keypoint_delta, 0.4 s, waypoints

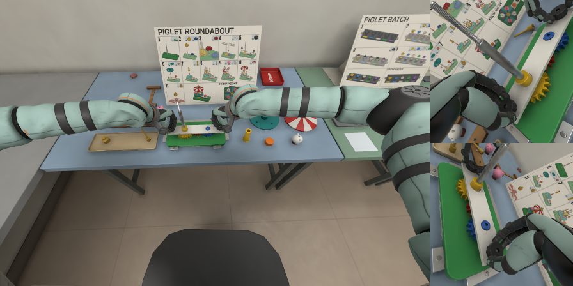R 18 463 377, 1 100 -1, -66 2 75, 20, tips 11 23 104, 20 55 106, 5 56 105. L -172 463 370, -1 100 -1, -32 -1 -95, 19, tips 13 -24 104, 20 -56 105, 5 -56 105. Base. Head 1 46. Camera 518, 0 84 54, 100 0 0

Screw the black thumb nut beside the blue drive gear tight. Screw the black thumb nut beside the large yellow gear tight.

R500499500474500507527499496t503512497i499493498m500492498 L499500499492500527509499476t500488496i499508498m500507497 B500500500
